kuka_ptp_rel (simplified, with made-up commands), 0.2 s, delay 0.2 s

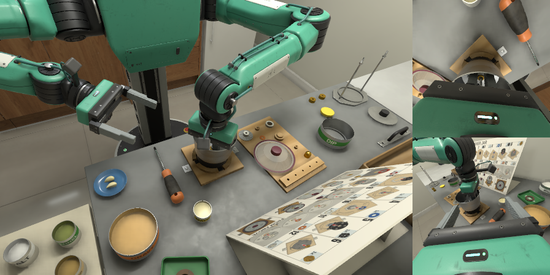R joints 127 72 -136 139 2 -13 -89, 507 -168 183, 63 73 -26, 76 -65 0, 110. L joints 95 15 -96 90 95 -86 -158, 582 -20 63, 0 0 -100, -79 -61 0, 15. Torso joints 543. Base. Camera 906 -230 550, -58 35 -74, 46 89 6

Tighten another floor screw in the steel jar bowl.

R: PTP_REL {A1 1.01, A2 -0.09, A3 -0.57, A4 0.00, A5 0.64, A6 0.16, A7 -0.15}
L: PTP_REL {A1 1.49, A2 -0.01, A3 -0.51, A4 0.11, A5 1.51, A6 -0.01, A7 11.34}
SET_torso({t1 -2.9})
